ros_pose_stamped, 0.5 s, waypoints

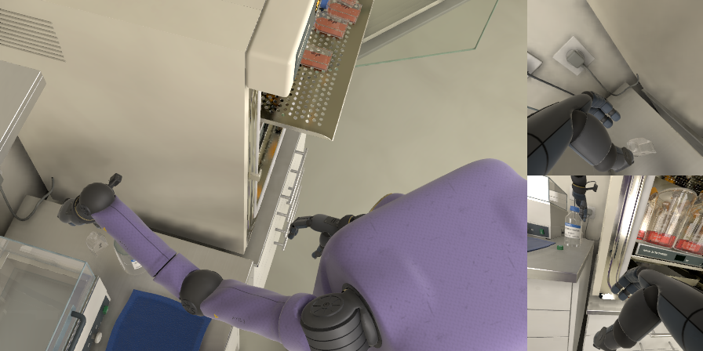R 336 99 921, -1 52 -86, 92 33 19, 60, tips 17 2 106, 26 78 107, 7 78 107. L 577 560 1056, -10 -10 -99, -70 -70 14, 46, tips 17 -10 106, 26 -71 106, 7 -71 106. Camera -178 545 2505, 41 -25 -88, -47 -88 3
right_pose: {position: {x: 0.3357, y: 0.0995, z: 0.9215}, orientation: {x: -0.533, y: -0.802, z: -0.222, w: 0.151}}
right_gripper: {position: 0.0602}
right_thumb: {thumb_x: 0.0167, thumb_y: 0.0024, thumb_z: 0.1058}
right_index: {index_x: 0.0263, index_y: 0.0782, index_z: 0.1066}
right_middle: {middle_x: 0.0072, middle_y: 0.0782, middle_z: 0.1066}
left_pose: {position: {x: 0.5769, y: 0.5598, z: 1.0563}, orientation: {x: 0.923, y: -0.380, z: -0.025, w: 0.064}}
left_gripper: {position: 0.0457}
left_thumb: {thumb_x: 0.0168, thumb_y: -0.0096, thumb_z: 0.1058}
left_index: {index_x: 0.0263, index_y: -0.0709, index_z: 0.1062}
left_middle: {middle_x: 0.0072, middle_y: -0.0709, middle_z: 0.1062}

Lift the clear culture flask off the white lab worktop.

right_pose: {position: {x: 0.3357, y: 0.0994, z: 0.9207}, orientation: {x: -0.533, y: -0.803, z: -0.221, w: 0.151}}
right_gripper: {position: 0.0599}
right_thumb: {thumb_x: 0.0168, thumb_y: 0.0023, thumb_z: 0.1051}
right_index: {index_x: 0.0263, index_y: 0.0786, index_z: 0.1065}
right_middle: {middle_x: 0.0072, middle_y: 0.0784, middle_z: 0.1066}
left_pose: {position: {x: 0.5702, y: 0.5578, z: 1.0313}, orientation: {x: 0.910, y: -0.409, z: -0.031, w: 0.061}}
left_gripper: {position: 0.0364}
left_thumb: {thumb_x: 0.0168, thumb_y: -0.0181, thumb_z: 0.1048}
left_index: {index_x: 0.0263, index_y: -0.0654, index_z: 0.1063}
left_middle: {middle_x: 0.0072, middle_y: -0.0684, middle_z: 0.1063}
